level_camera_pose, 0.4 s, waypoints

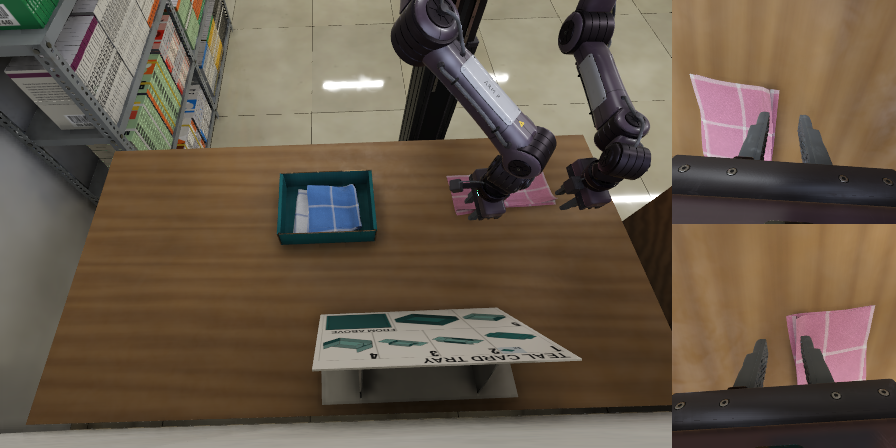R 329 809 470, -3 98 18, -9 -18 98, 35. L 568 808 495, -2 98 18, 9 18 -98, 30. Base. Camera 871, -2 88 47, 100 2 0
R582702368497598518491482598035 L642702374498598518509518402030 B500500500

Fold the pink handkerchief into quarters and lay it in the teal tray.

R582698370499599511490489599044 L642698376499599511509511401044
